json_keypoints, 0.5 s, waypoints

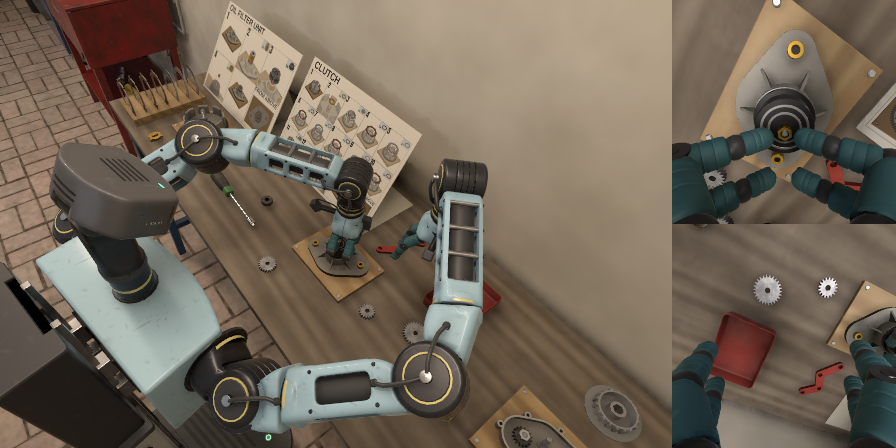R 483 -302 181, 0 0 -100, -22 97 0, 112, tips 19 -66 131, 19 66 131, -19 66 131, -19 -66 131. L 465 -108 67, 0 1 -100, 94 34 0, 14, tips 19 15 109, 19 -15 109, -19 -14 109, -19 14 109. Base. Camera -21 -451 850, 51 40 -76, 66 -75 5
{"right": {"points": [482.8, -302.5, 300.8, 497.6, -366.6, 180.7, 468.2, -238.2, 180.8], "thumb": [18.6, -65.9, 131.1], "index": [18.6, 65.8, 131.2], "middle": [-18.6, 65.9, 131.1], "ring": [-18.6, -65.8, 131.2]}, "left": {"points": [465.1, -108.9, 187.2, 481.3, -102.4, 67.3, 449.3, -114.1, 67.2], "thumb": [18.6, 14.9, 109.1], "index": [18.6, -15.4, 109.0], "middle": [-18.6, -13.9, 108.7], "ring": [-18.6, 13.9, 108.5]}, "base": [0.0, 0.0, 0.000]}

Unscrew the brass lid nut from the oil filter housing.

{"right": {"points": [482.9, -302.5, 300.4, 498.3, -366.4, 180.4, 468.9, -238.0, 180.5], "thumb": [18.6, -65.8, 131.2], "index": [18.6, 65.7, 131.2], "middle": [-18.6, 65.7, 131.2], "ring": [-18.6, -65.7, 131.2]}, "left": {"points": [442.5, -101.5, 186.0, 452.7, -114.6, 66.0, 433.6, -87.7, 66.0], "thumb": [18.6, 13.9, 108.4], "index": [18.6, -14.8, 108.8], "middle": [-18.6, -14.4, 109.0], "ring": [-18.6, 13.8, 108.8]}, "base": [0.5, 0.1, 0.000]}
